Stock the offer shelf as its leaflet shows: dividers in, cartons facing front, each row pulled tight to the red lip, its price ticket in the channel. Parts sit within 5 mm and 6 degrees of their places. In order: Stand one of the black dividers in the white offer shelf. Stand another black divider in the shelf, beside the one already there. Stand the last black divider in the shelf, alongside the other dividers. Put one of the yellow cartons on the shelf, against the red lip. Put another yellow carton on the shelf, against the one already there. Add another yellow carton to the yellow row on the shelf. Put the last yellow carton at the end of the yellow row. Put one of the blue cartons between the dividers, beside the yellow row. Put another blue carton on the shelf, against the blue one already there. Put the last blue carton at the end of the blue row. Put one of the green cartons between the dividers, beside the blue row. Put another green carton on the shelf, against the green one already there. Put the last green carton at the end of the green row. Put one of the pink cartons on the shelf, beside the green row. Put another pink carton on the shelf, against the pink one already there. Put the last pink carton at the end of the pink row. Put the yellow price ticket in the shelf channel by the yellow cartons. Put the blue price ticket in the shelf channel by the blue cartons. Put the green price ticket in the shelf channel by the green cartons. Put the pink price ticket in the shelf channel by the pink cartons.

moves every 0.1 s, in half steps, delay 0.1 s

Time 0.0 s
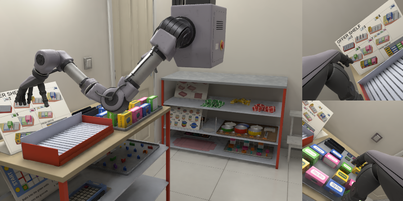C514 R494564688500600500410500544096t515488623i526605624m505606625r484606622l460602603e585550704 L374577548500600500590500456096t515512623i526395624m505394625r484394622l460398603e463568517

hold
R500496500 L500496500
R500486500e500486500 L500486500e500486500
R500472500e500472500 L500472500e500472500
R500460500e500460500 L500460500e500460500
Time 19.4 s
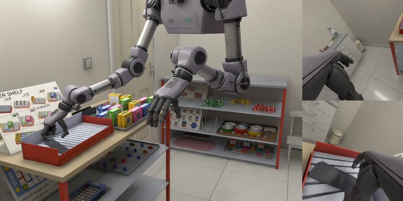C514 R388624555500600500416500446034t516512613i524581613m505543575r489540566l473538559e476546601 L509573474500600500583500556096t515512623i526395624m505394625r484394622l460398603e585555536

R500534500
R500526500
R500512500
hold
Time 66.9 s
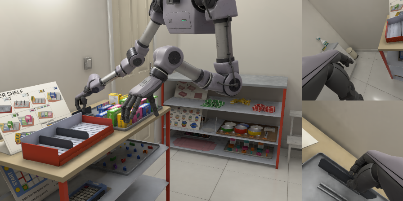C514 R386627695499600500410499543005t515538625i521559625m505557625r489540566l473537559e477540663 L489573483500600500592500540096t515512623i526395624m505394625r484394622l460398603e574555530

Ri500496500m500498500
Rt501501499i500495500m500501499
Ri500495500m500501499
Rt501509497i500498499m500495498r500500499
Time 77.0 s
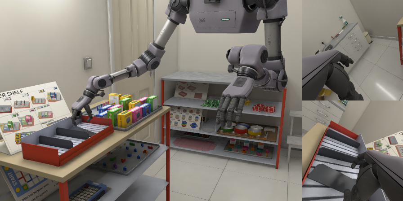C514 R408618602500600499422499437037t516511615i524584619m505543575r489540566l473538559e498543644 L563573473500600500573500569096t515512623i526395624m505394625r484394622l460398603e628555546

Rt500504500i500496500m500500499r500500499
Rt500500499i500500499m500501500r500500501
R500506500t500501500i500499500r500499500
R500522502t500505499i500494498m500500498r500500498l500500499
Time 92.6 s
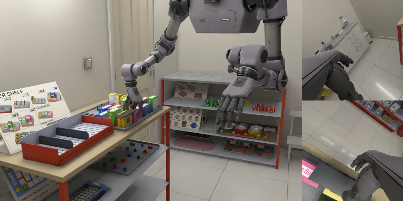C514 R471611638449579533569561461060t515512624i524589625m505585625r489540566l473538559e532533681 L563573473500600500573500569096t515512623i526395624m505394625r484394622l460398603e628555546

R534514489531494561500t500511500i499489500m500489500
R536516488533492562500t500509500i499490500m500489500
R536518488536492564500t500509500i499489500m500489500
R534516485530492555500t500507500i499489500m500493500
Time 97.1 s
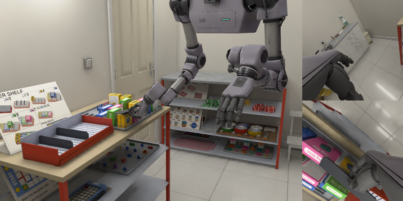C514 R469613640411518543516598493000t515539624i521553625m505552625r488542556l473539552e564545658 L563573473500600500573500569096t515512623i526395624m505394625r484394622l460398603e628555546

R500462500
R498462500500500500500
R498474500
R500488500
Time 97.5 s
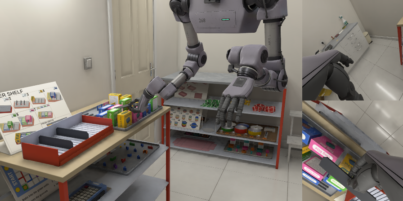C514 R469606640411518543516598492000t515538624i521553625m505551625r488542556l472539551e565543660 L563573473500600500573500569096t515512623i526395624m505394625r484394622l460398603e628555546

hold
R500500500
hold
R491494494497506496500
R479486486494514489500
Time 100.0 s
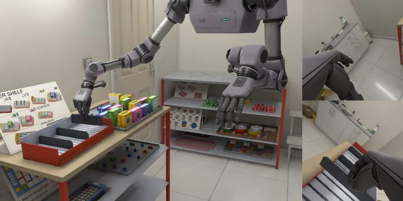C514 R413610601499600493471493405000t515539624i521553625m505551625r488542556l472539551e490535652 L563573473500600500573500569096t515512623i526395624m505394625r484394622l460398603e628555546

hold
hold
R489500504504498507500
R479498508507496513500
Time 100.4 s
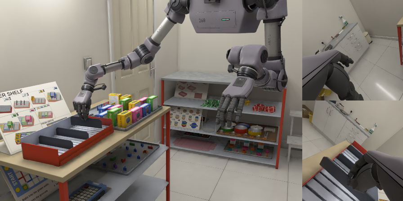C514 R413611601498600493470492405000t515539624i521553625m505551625r488542556l472539551e490536652 L563573473500600500573500569096t515512623i526395624m505394625r484394622l460398603e628555546

R483504506506498511500
R495512503
R500514500500500500500
R498508500
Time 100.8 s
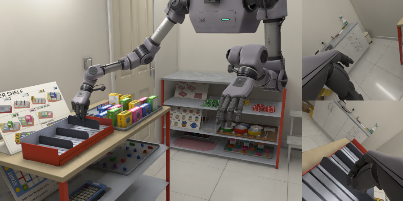C514 R410612603492600496472494404000t515539624i521553625m505551625r488542556l472539551e490536650 L563573473500600500573500569096t515512623i526395624m505394625r484394622l460398603e628555546

R500504500
R502502500
hold
hold
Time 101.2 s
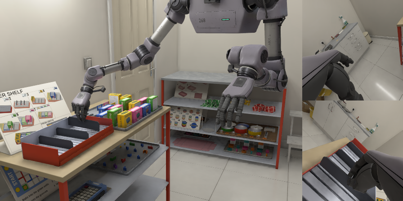C514 R410613603492600496472494404000t515539624i521553625m505551625r488542556l472539551e490536649 L563573473500600500573500569096t515512623i526395624m505394625r484394622l460398603e628555546

hold
R500504500
R500510500
R500512500
R500510500
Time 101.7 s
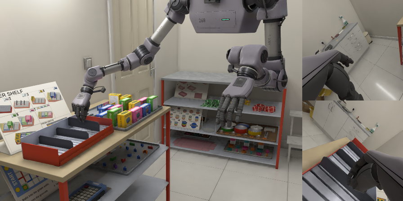C514 R410615603492600496472494404000t515539624i521553625m505551625r488542556l472539551e490537648 L563573473500600500573500569096t515512623i526395624m505394625r484394622l460398603e628555546

R498510500
R498512500
R500512500
R500512500500500498500
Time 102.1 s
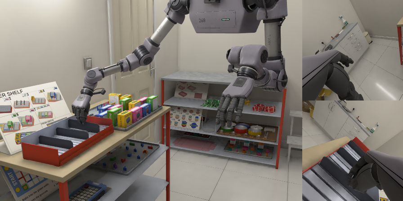C514 R410617603492600496472494404000t515539624i521553625m505551625r488542556l472539551e489537646 L563573473500600500573500569096t515512623i526395624m505394625r484394622l460398603e628555546

R498512502499500496500
R496510501499500494500
R496508501497500495500
hold
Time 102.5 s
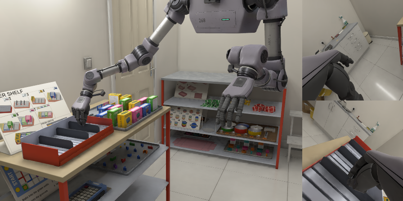C514 R409619603495600495472494404000t515539624i521553625m505551625r488542556l472539551e486536642 L563573473500600500573500569096t515512623i526395624m505394625r484394622l460398603e628555546

hold
hold
hold
Rt500512496i500495498m500495497l500501500
Rt500503499i500499499m500498499
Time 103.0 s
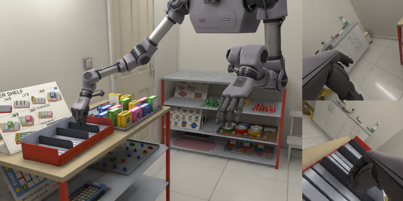C514 R409620603496600494471493404000t515538624i521554625m505552625r488542556l472540551e486536642 L563573473500600500573500569096t515512623i526395624m505394625r484394622l460398603e628555546

Rt500499500i500501500m500501500l500499500
Rl500499500
Rt500499500i500501500m500501500
Rt500499500m500501500
Rt500497500i500503500m500504500
Rt500493500i501506500m500508500r500499503l500499503
Rt500494500m500508500r500498506l500499505
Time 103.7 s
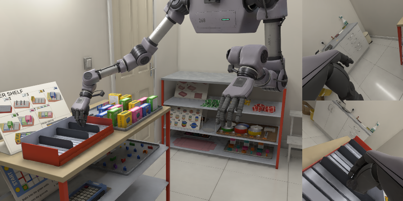C514 R409620603496600494471493404006t515535624i521557625m505555625r488542556l473539551e486536642 L563573473500600500573500569096t515512623i526395624m505394625r484394622l460398603e628555546

Rt500497500i500504500r500497507
Rr500499506l500499505
Rt500501500i500501500r500500504
Rl500500503
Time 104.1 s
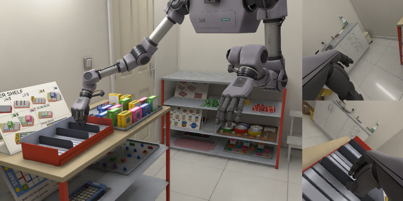C514 R409620603496600494471493404016t515531624i522562625m505562626r489540564l473537557e486536642 L563573473500600500573500569096t515512623i526395624m505394625r484394622l460398603e628555546

R500494500r500500502
R500486500
R500478500
R500474500
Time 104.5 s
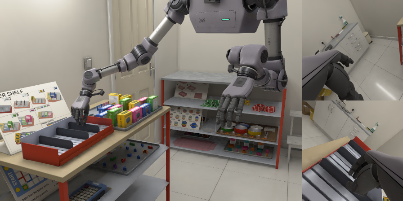C514 R409618603496600494471493404016t515531624i522562625m505562626r489540566l473538559e486536643 L563573473500600500573500569096t515512623i526395624m505394625r484394622l460398603e628555546

R500482500
hold
hold
hold
Rt499498500i500503501m500499499
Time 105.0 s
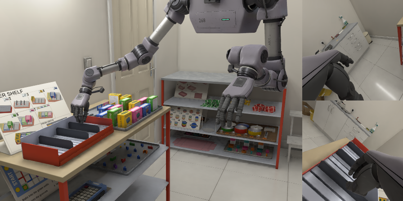C514 R409615603496600494471493404016t515531624i522562625m505562626r489540566l473538559e487535646 L563573473500600500573500569096t515512623i526395624m505394625r484394622l460398603e628555546

Rt499488502i501514503m500491492
Rt500473502i503528503m500481474
Rt500465500i503533500m500482458
Rt501469497i503529496m500492461
Rt501480496m500499479
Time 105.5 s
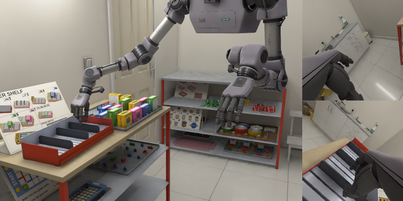C514 R409615603496600494471493404051t515502626i525594628m505542590r489540566l473538559e487535646 L563573473500600500573500569096t515512623i526395624m505394625r484394622l460398603e628555546

Ri501507498m500500493
Rt500496499m500501496
hold
R500500502t500507501i500495501
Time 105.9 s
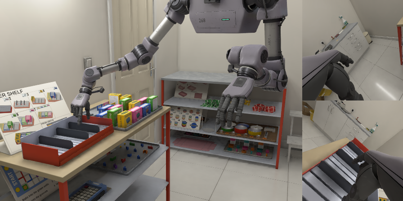C514 R409615603496600494471493404072t515487623i526605625m505543576r489540566l473538559e487536646 L563573473500600500573500569096t515512623i526395624m505394625r484394622l460398603e628555546

R510496510500510500500t499511502i499492501
R523490520500524500500t500511501i499490501
R542490536500542500500t500510500i499490500
R554494546500556500500t500510500i499490500
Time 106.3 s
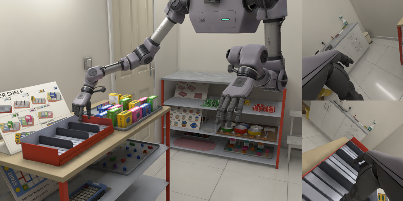C514 R411614605496600495464494407058t515497625i525597626m505544574r489540566l473538559e491536652 L563573473500600500573500569096t515512623i526395624m505394625r484394622l460398603e628555546

R563496548498562500500t500511500i499490500
R563496546496564501500t500511500i499490500
R560494545496562501500t500505500i500496500
R563496546498562500500t500503500i500496500
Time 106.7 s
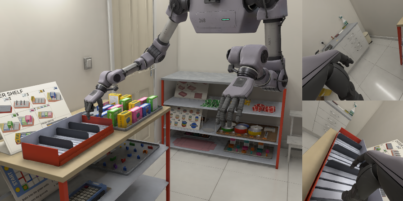C514 R425612616494600496424493435037t515511624i524582626m505544574r489540566l473538559e513536673 L563573473500600500573500569096t515512623i526395624m505394625r484394622l460398603e628555546

R561498547498562500500t500502500i500496500
R566498552498568502500
R569496555498572502500t500502500
R571496559498576502500t500503500i500495500m500500499r500500499
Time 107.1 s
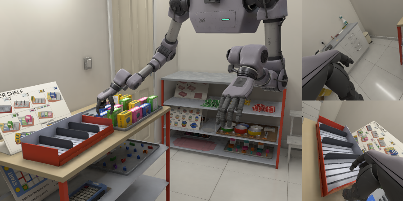C514 R438611627492600498403492477032t515514624i523579626m505544574r489540566l473538559e528534680 L563573473500600500573500569096t515512623i526395624m505394625r484394622l460398603e628555546

R569496557500574502500t500499500i500499500m500499500r500500499
R569496557500574502500t500501500i500501500r500500501
R569496557500574502500i500502500r500500501
R557498549502562502500t500501500
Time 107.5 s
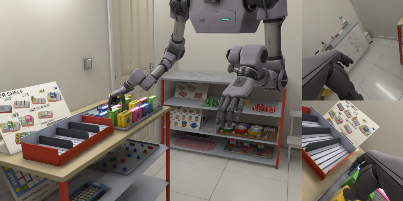C514 R451610637491600500403491524031t515514624i523577626m505543574r489540566l473538559e538534681 L563573473500600500573500569096t515512623i526395624m505394625r484394622l460398603e628555546

R542500536502544500500
R524500519502526500500
hold
hold
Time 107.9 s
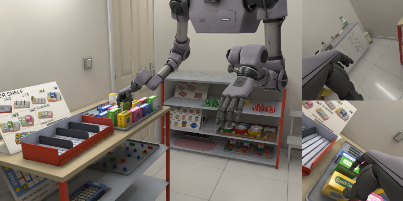C514 R461609645490599504417490555030t515515624i523578626m505543574r489540566l473538559e545535679 L563573473500600500573500569096t515512623i526395624m505394625r484394622l460398603e628555546

hold
R500502502
hold
R500506500
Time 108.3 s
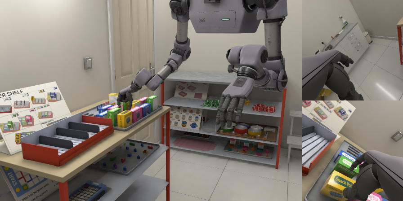C514 R461609645491599504417490555030t515515624i523578626m505543574r489540566l473538559e545535679 L563573473500600500573500569096t515512623i526395624m505394625r484394622l460398603e628555546

R500522500
R500538500502500498500
R500542498
R500534500t500503500i500497500
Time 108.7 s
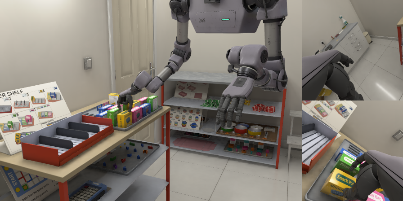C514 R461614645491600505417490555030t515515624i523578626m505543574r489540566l473538559e546537676 L563573473500600500573500569096t515512623i526395624m505394625r484394622l460398603e628555546

R500520500t500505500i500495500
R500508500i500495500
R500504500t500504500i500496500
Rt500505499i499494499m500500499r500500499
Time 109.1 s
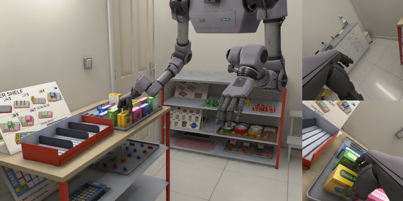C514 R461619645492600505417490555025t515518625i523575626m505543574r489540566l473538559e546540673 L563573473500600500573500569096t515512623i526395624m505394625r484394622l460398603e628555546

Rt501511498i499488497m500500497r500500497l500500498
R502502500t501517496i499483495
Ri499484496m500500497r500500497l500500497
Rt502518496i499483496m500500497r500500497
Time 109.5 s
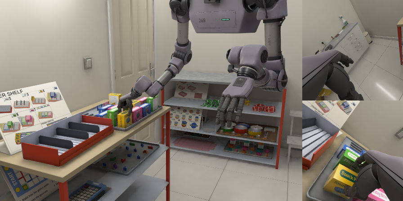C514 R461619645492600505417490555023t515520624i523572625m505543572r489540564l473538558e546540673 L563573473500600500573500569096t515512623i526395624m505394625r484394622l460398603e628555546

R500492500m500500497r500500497l500500498
R500470500t503517497m500500497r500500497l500500498
R498444498
R495416495m500500497r500501497l500501498
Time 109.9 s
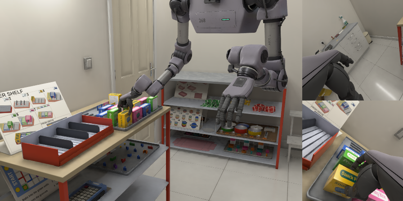C514 R461615645492600505417490555023t514520624i523572625m505543568r489540560l473538555e546537676 L563573473500600500573500569096t515512623i526395624m505394625r484394622l460398603e628555546

R486406481
R470420455502498500500m500500497r500501498l500501498
R457444429504498497500
R447470413504500497500m500501498r500501498l500501498
